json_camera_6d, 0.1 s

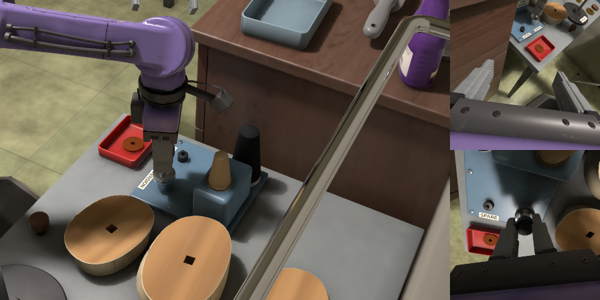R -95 11 1090, -5 73 69, -5 68 -73, 25. L -108 -263 1263, 5 98 -21, -96 -1 -28, 94. Camera 838, 6 -73 -68
{"right": {"position": [-0.095, 0.011, 1.090], "rotation": [0.998, 0.070, 0.001, -0.047, 0.685, -0.727], "gripper": 0.025}, "left": {"position": [-0.108, -0.263, 1.263], "rotation": [0.275, -0.217, -0.937, -0.960, -0.011, -0.280], "gripper": 0.094}}

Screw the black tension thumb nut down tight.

{"right": {"position": [-0.094, 0.012, 1.091], "rotation": [0.996, 0.094, -0.012, -0.073, 0.680, -0.730], "gripper": 0.000}, "left": {"position": [-0.108, -0.263, 1.263], "rotation": [0.275, -0.217, -0.937, -0.960, -0.011, -0.280], "gripper": 0.094}}
